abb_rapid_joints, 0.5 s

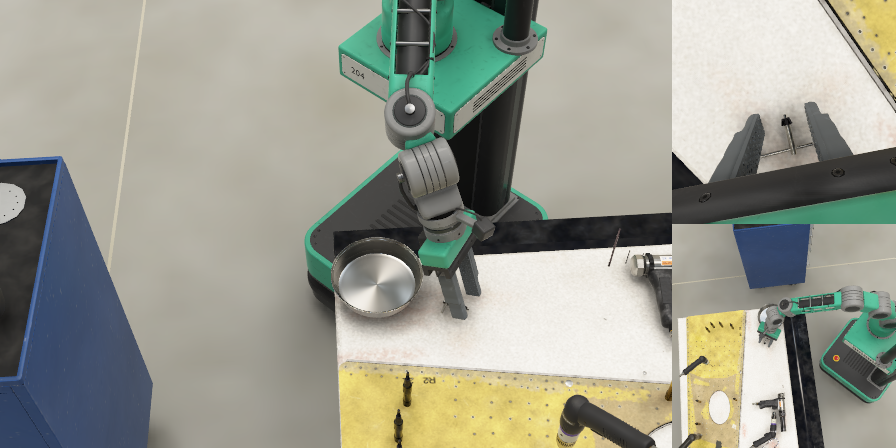R joints -38 34 13 69 -22 47 132, 497 470 27, 3 36 -93, 96 24 12, 44. Torso joints 520. Camera 1230 951 1336, -43 -45 -79, -68 73 -5
MoveAbsJ [-38.3,33.8,13.0,69.3,-22.4,46.9,131.9], vmax, fine, tool0;
g_MoveTo 44.4;
Set_torso [519.8];

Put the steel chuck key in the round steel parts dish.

MoveAbsJ [-38.7,35.2,13.2,68.5,-21.9,46.2,131.8], vmax, fine, tool0;
g_MoveTo 4.4;
